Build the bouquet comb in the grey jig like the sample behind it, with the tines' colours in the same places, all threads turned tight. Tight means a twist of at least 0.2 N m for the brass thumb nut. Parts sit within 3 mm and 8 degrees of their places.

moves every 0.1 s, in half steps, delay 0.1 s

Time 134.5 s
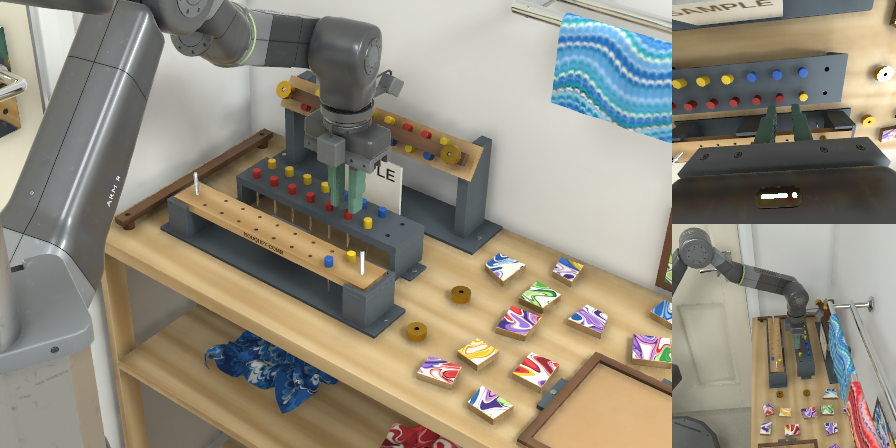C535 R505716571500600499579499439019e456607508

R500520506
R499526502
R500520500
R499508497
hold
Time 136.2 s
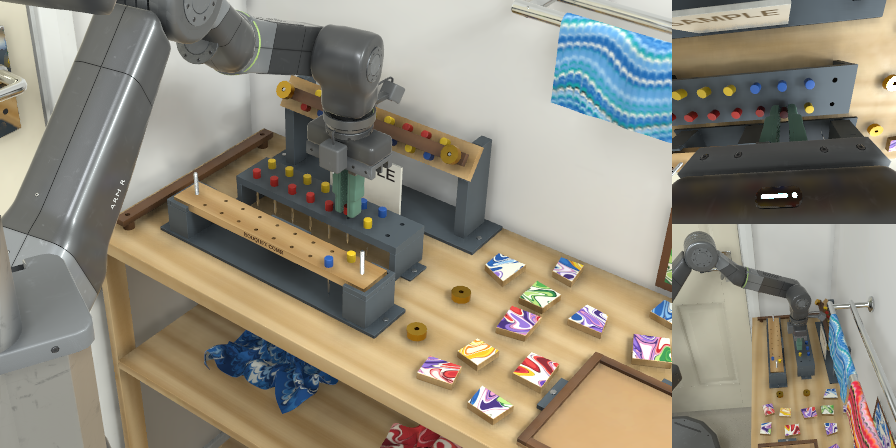C535 R506718573500600501579500439010e457610511

R498428495
R496450488
R492470469
R486482446
R483490425
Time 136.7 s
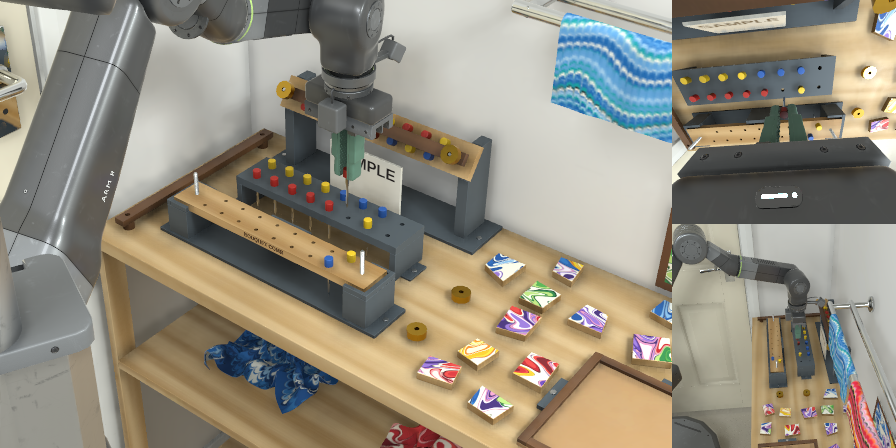C535 R505703570500600500579500439010e454602504

R479496413
R481500425
R487502450
R494504476
R497502490
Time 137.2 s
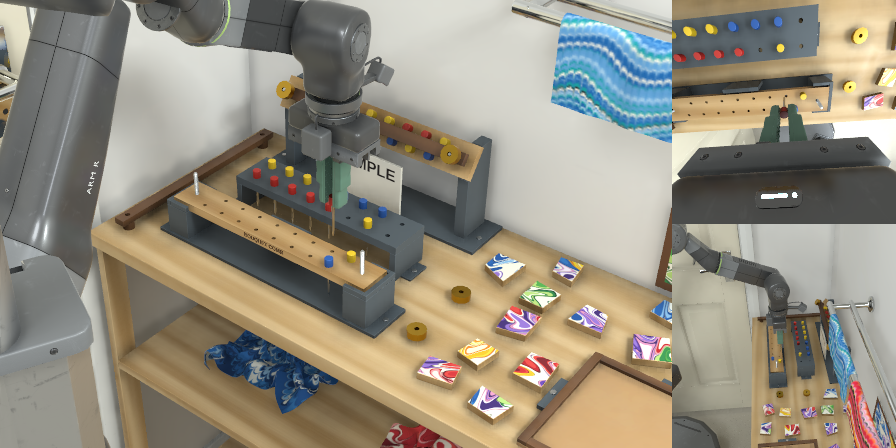C535 R501702552500600501579500439010e451592493

hold
hold
R498500499
R500512500
R500526500
R499536497
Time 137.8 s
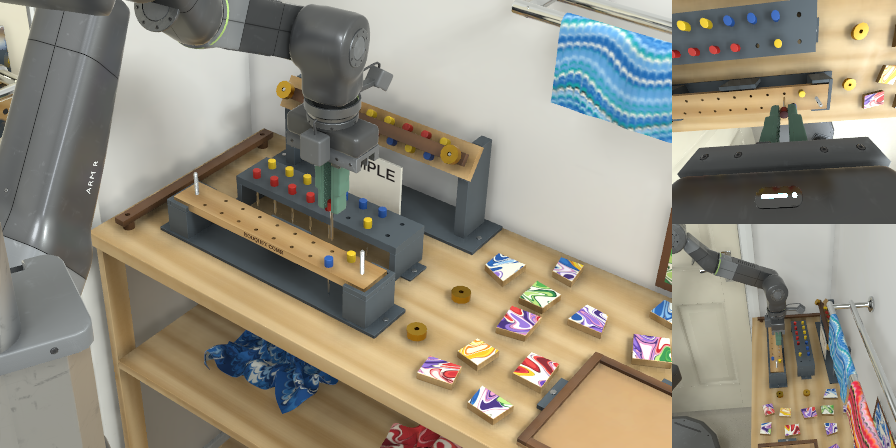C535 R500704551500600500579500439010e451592493

R499542497
R498546499
R498548499
R499542497
R499532497
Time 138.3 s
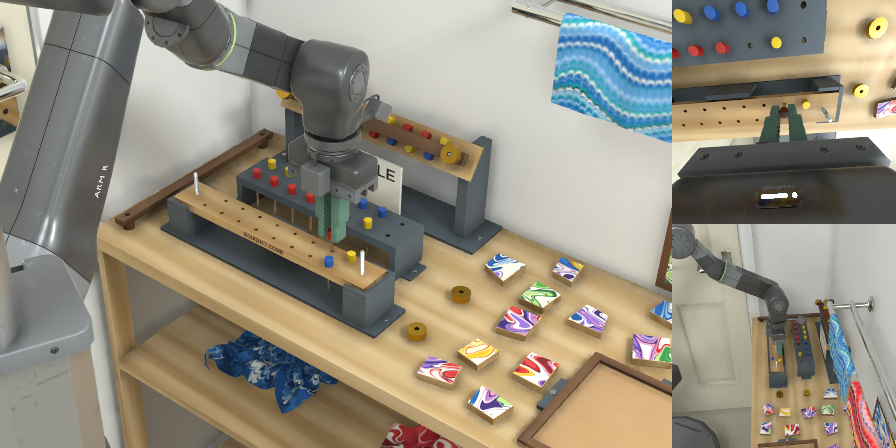C535 R500716551500600500579500439010e454597498

R499516497
hold
hold
R500498500500502500510
R500498500500502500509
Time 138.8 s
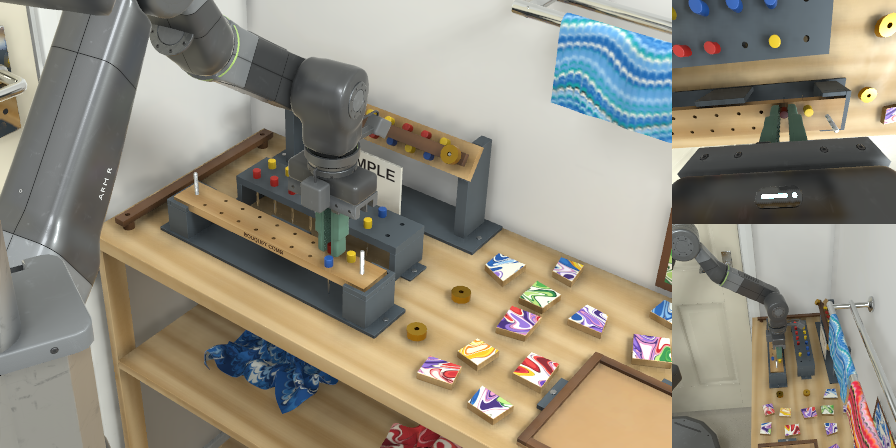C535 R500720551500600500579500439010e455599500

hold
R499498497
hold
hold
R499490497
R499476497
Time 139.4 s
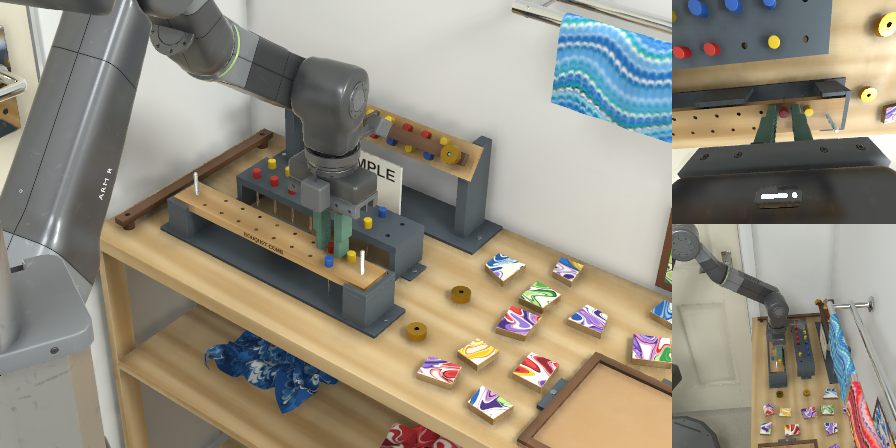C535 R500720551500600500579500438019e455599500

R504470506
R516474521
R528486538
R539494555
R542502558
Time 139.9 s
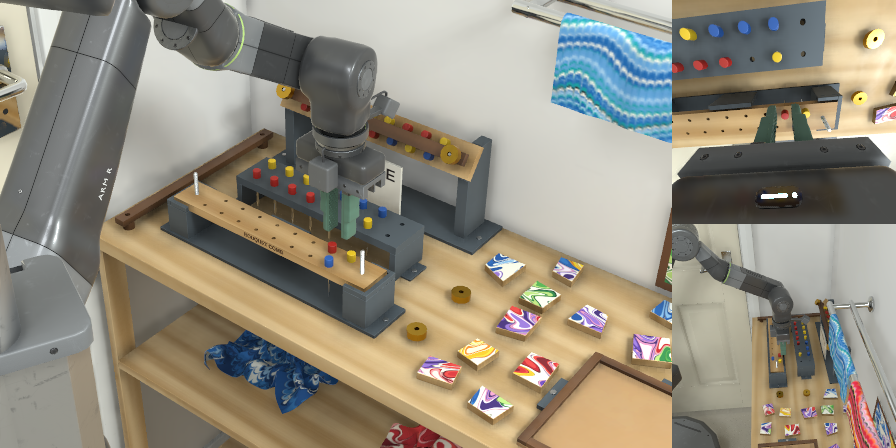C535 R504715555500600501579500438019e456599500

R537506550
R523512534
R512516519
R505520508
R502526501
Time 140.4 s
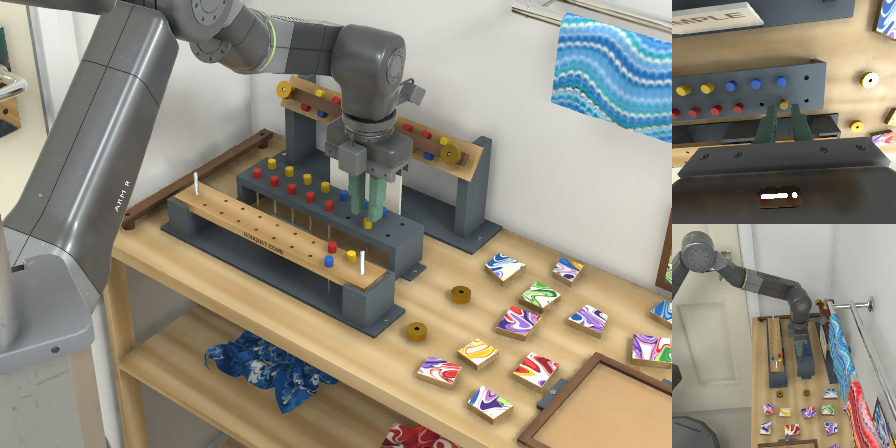C535 R512717567500600500579500438019e461609508

R499522497
hold
hold
hold
R499498497500500500480
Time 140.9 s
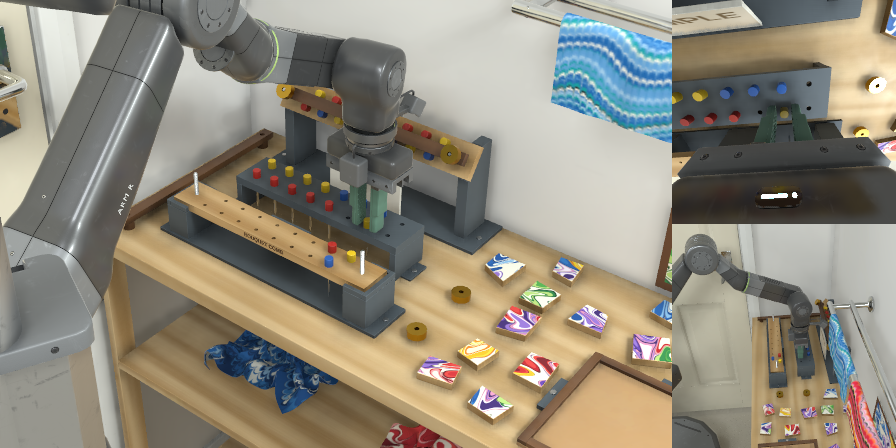C535 R512722568500600500579500438019e462611509

hold
hold
hold
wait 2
R500486500
R500464500
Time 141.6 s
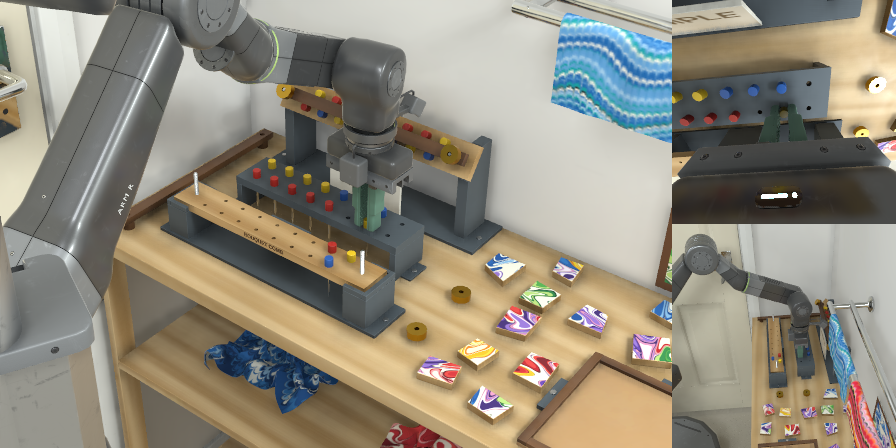C535 R512721568500600500579500438010e462611509

R499440497
R499422497
R496426494
R493446491
R477468476
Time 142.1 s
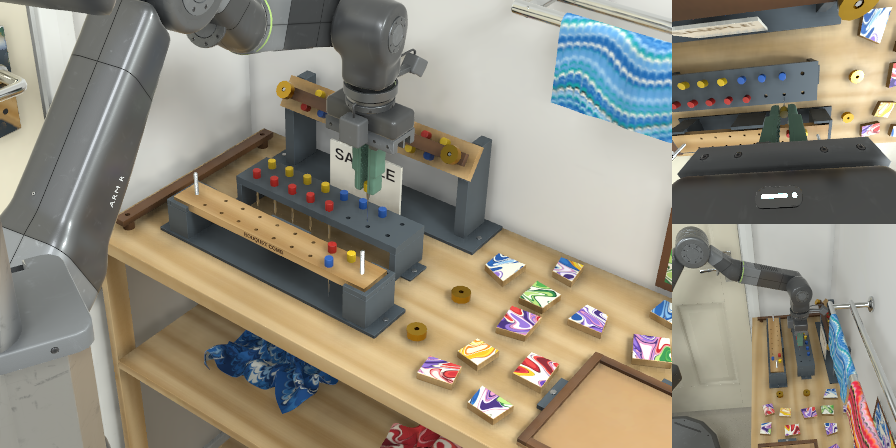C535 R512705567500600501579500438010e459605504

R455482453
R437490436
R426496423
R433500432
R455502453
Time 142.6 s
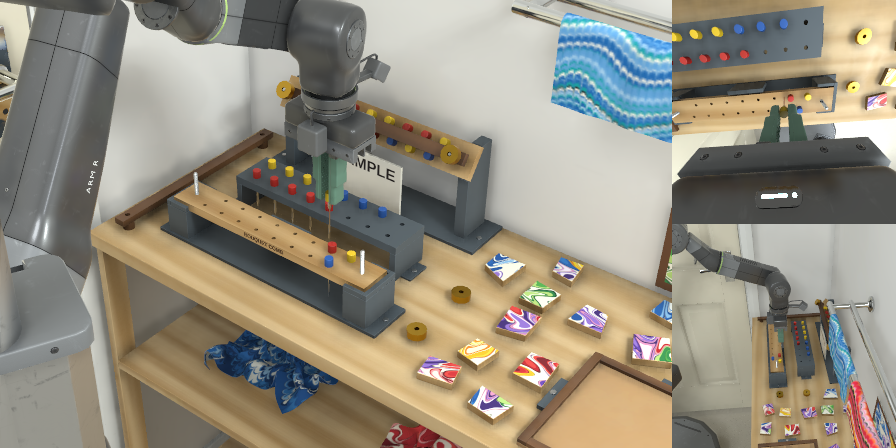C535 R498702553500600501579500438010e450592494

R477504476
R491502490
hold
hold
R498512499
R498526499
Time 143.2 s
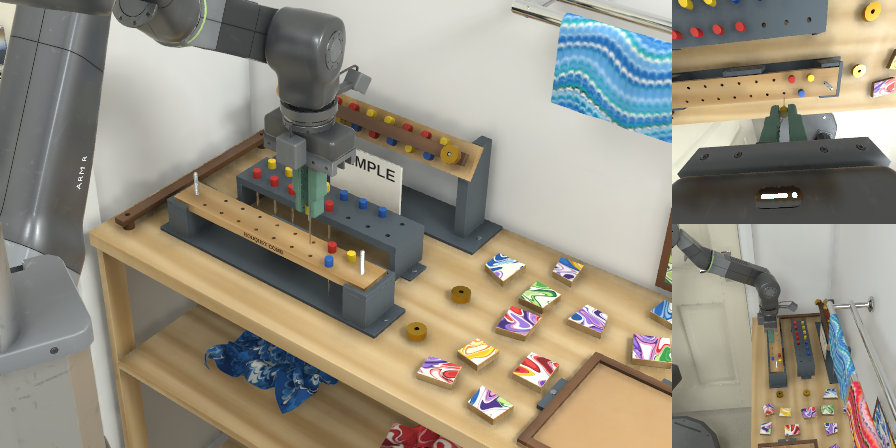C535 R493703548500600500579500438010e447589490

R498538499
R499542497
R499548497
R501548498
R501540498
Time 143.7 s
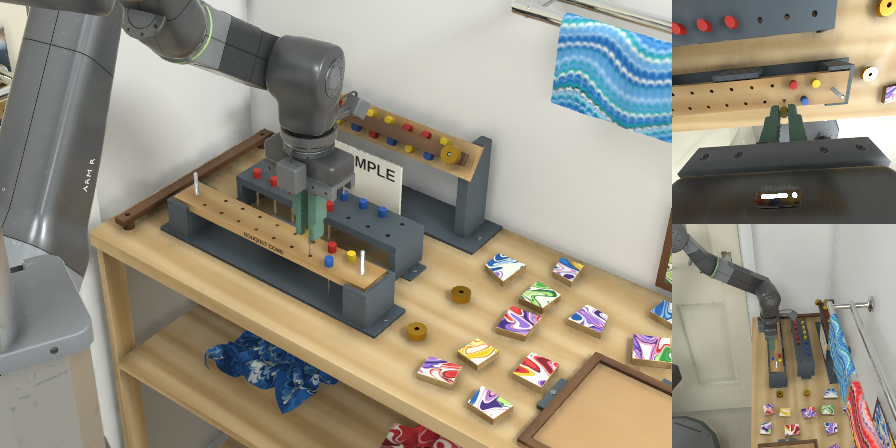C535 R493713548500600500579500438010e449593495

R498530499
R498516499
hold
hold
R499500497500500500510
R499500497500500500509
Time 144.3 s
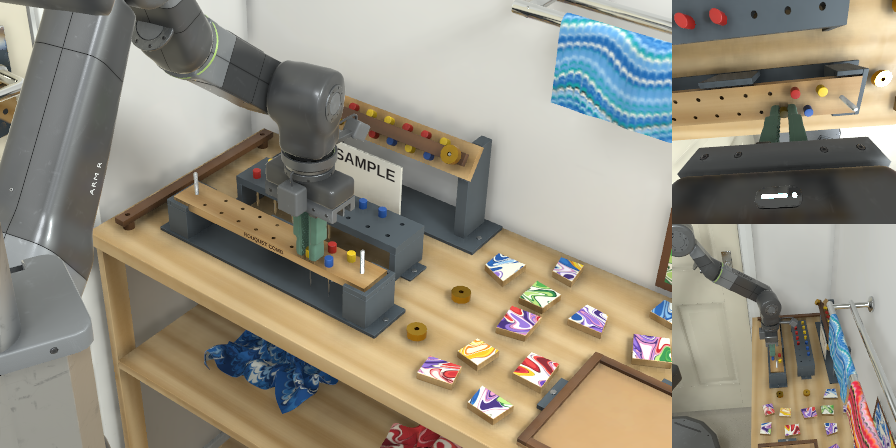C535 R493720548500600500579500438010e451596498

hold
hold
hold
hold
R499496497
R499482497
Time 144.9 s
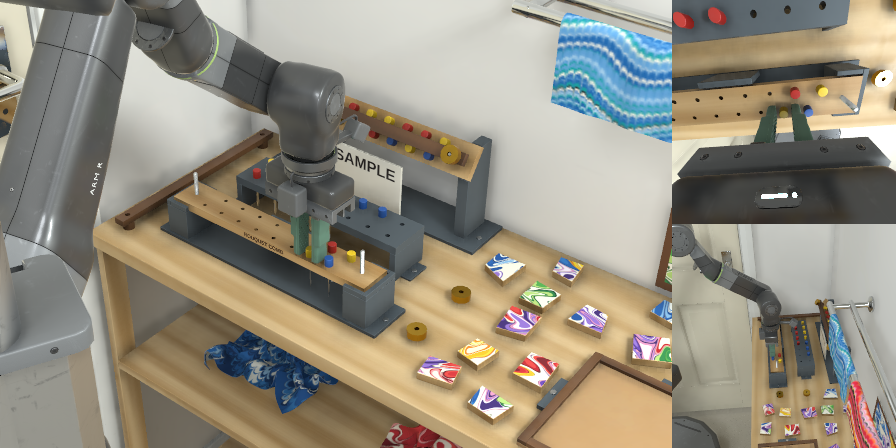C535 R493720548500600500579500438019e451596498

R500470500
R503470516
R506480534
R511490557
R512496575
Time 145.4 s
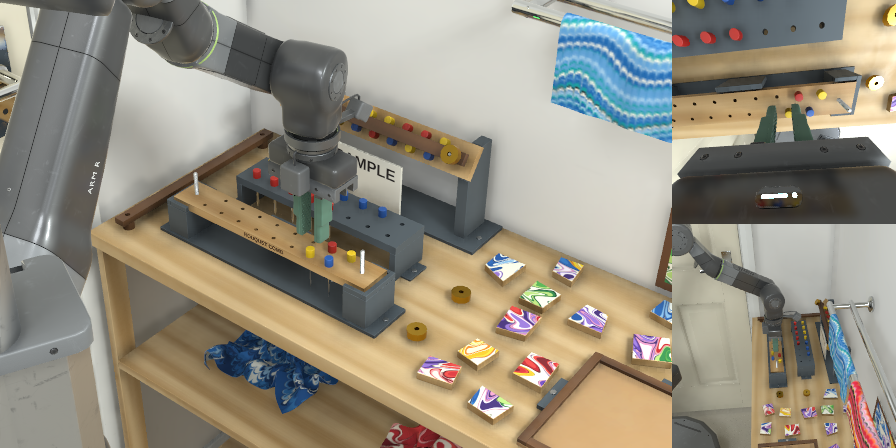C535 R494715553500600500579500438019e450595498

R514500582
R515500580
R512502571
R509508555
R506514534
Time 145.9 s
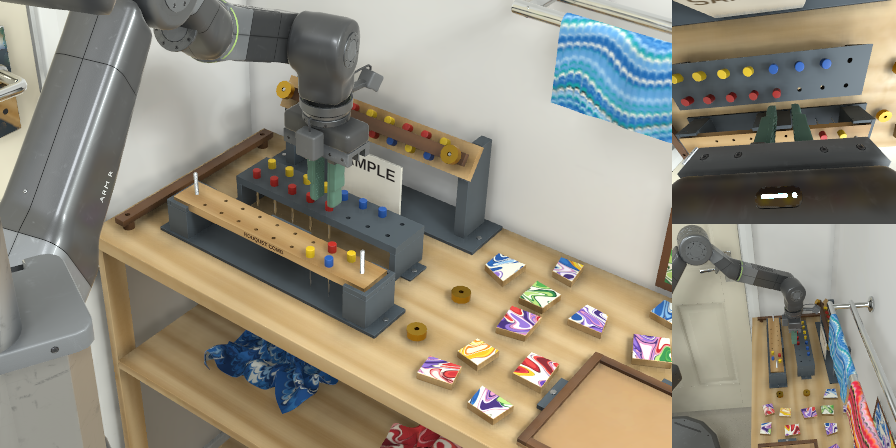C535 R498715574500600500579500438019e453606509

R504518517
R500522504
R498524499
R499518497
hold
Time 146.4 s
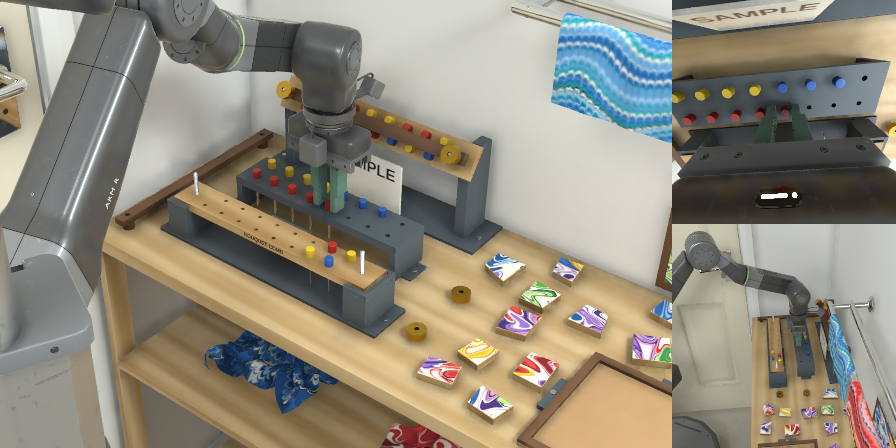C535 R499721578500600500579500438019e454612514

hold
hold
hold
R499498497500500500480
hold
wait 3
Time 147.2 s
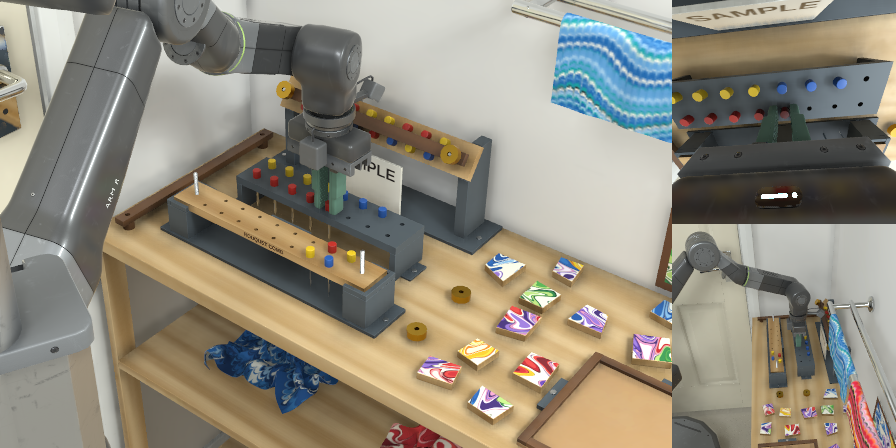C535 R499722578500600500579500438011e454613514

hold
R501494498
R501476498
R499454497
R499432497
R499420497
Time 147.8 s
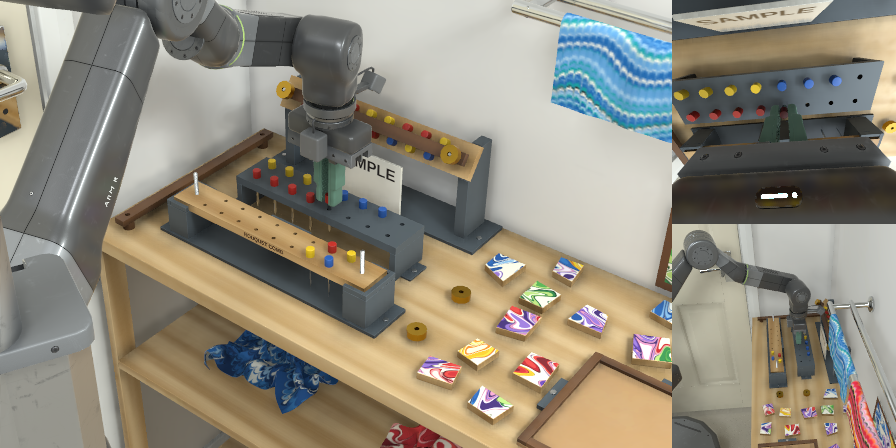C535 R499717578500600500579500438010e454610513

R498432493
R497456484
R492476463
R487484438
R481492418
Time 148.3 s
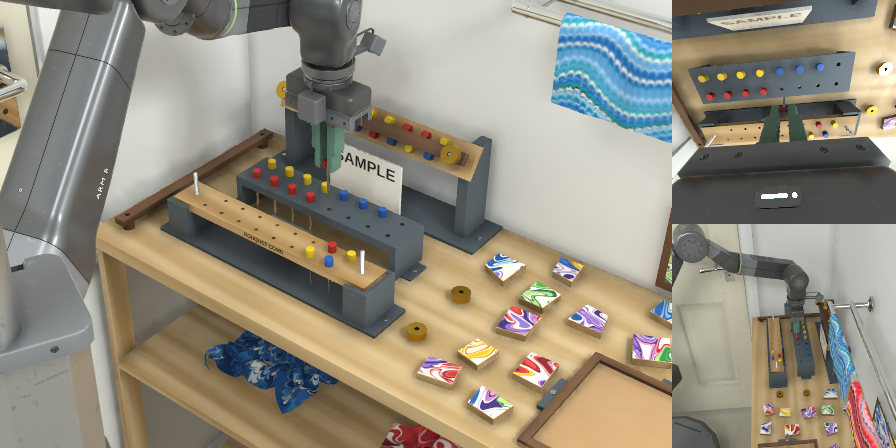C535 R498703574500600500579500438010e451602506

R479496413
R483500432
R490504458
R496504482
hold
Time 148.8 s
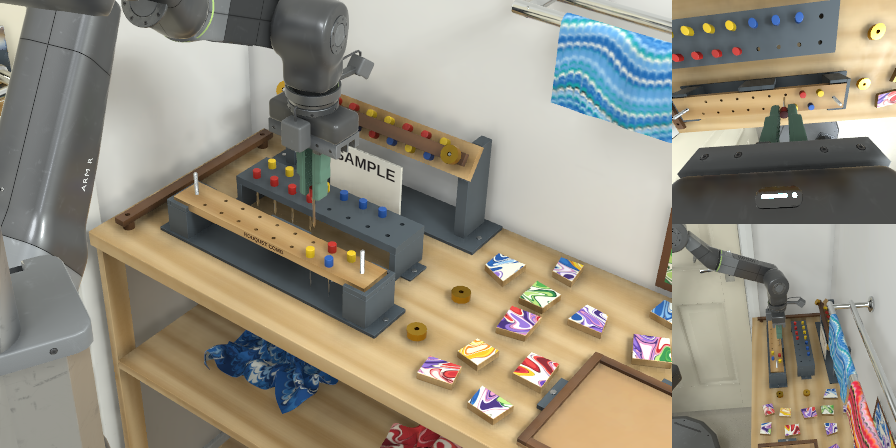C535 R494702556500600500579500438010e448592495

R499498497
hold
R499500497
R498512499
R499526497
R499536497
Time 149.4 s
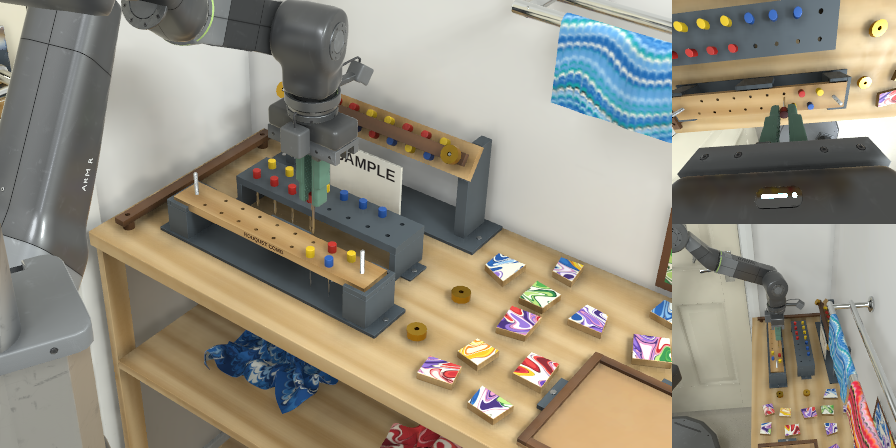C535 R494705556500600500579500438010e448592495

R501540498
R499546497
R499550497
R498542499501498498500
R498530499
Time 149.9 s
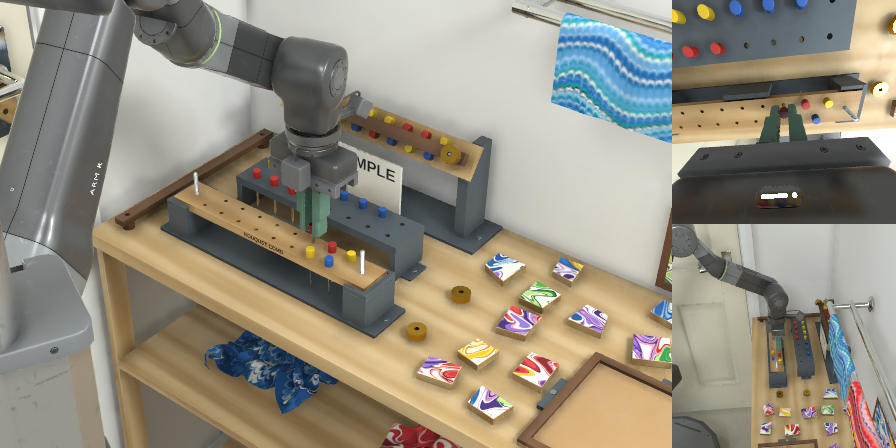C535 R494717556500600500579500438010e451597500

R499516497500500500500
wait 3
R498498499500500500510
R498498499500500500509
hold
hold
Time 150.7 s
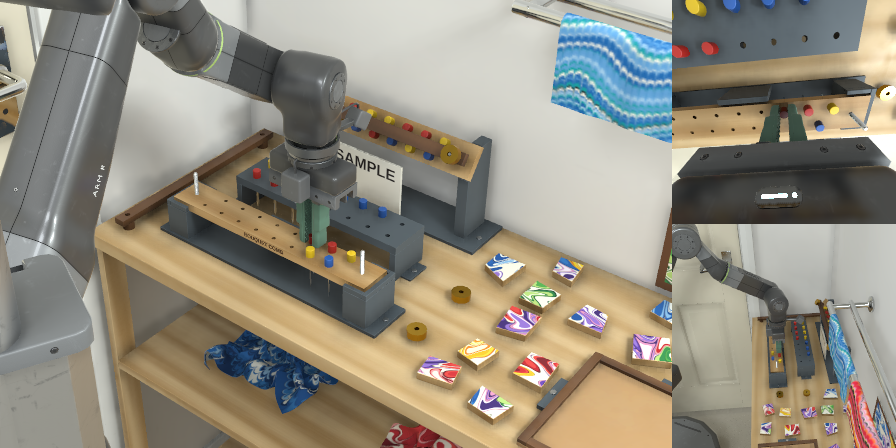C535 R494720556500600500579500439010e451599502

hold
R501498498
R501490498
R499476497
R502470505
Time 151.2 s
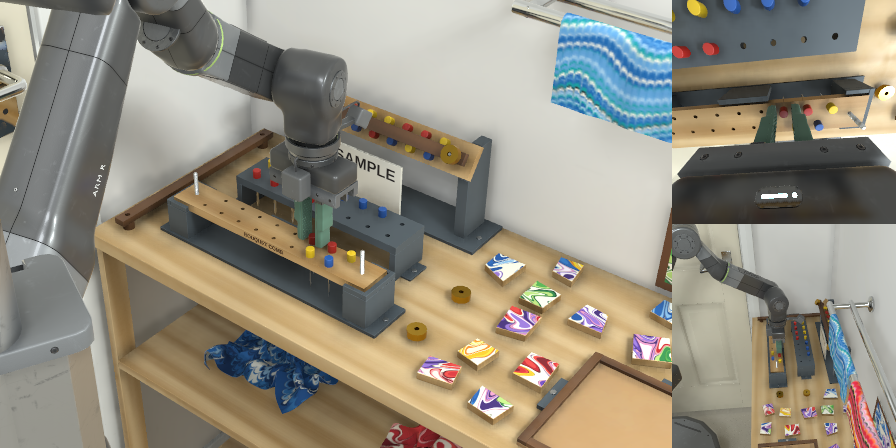C535 R494719556500600500579500439019e451599502

R513474518
R527484536
R538494553
R545498564
R546498566
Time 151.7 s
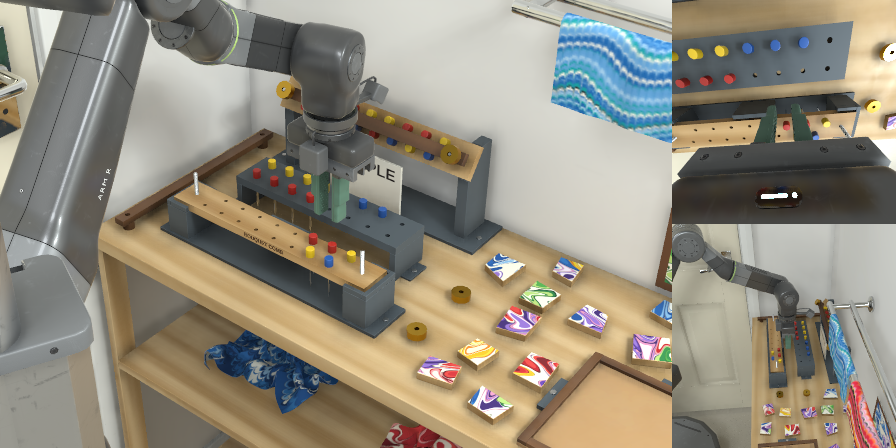C535 R501715565500600500579500439019e453602504

R543502561
R535506549
R525510535
R515514518
R506520507
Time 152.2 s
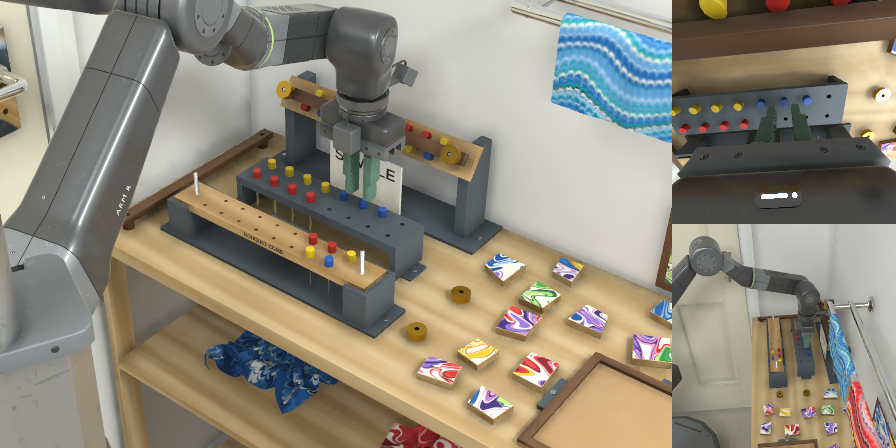C535 R511717579500600499579500439019e459615513

R502524501
R501524498
R499512497
hold
hold
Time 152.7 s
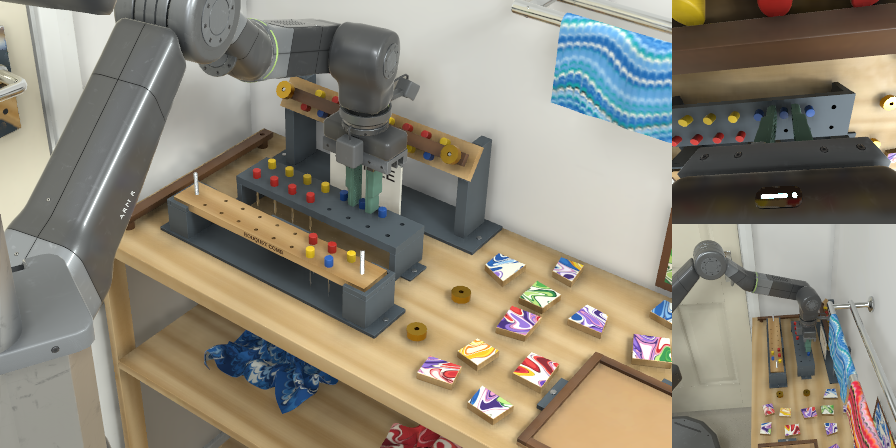C535 R511722580500600500579500439019e461618516

hold
hold
R499498497500500500480
hold
hold
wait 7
